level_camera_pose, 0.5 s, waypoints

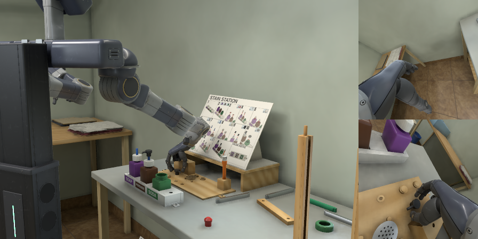R -11 529 1747, 4 100 9, -92 0 39, 39, tips 15 19 124, 24 73 125, 6 74 125, -10 40 66, -21 39 59. L -578 235 1944, 0 100 0, -45 0 -89, 96, tips 15 12 123, 21 -106 124, 4 -106 125, -13 -107 122, -28 -104 102. Base. Camera 564, 0 17 99, 100 0 0
R497632687504600509408500539039t500500500i500500500m500500500r500500500l500500500 L356559736500600500455500411096t500500500i500500500m500500500r500500500l500500500 B500500500

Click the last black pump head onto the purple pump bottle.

R497633687504600509408500539028t500506500i500491500m501493500r500499499
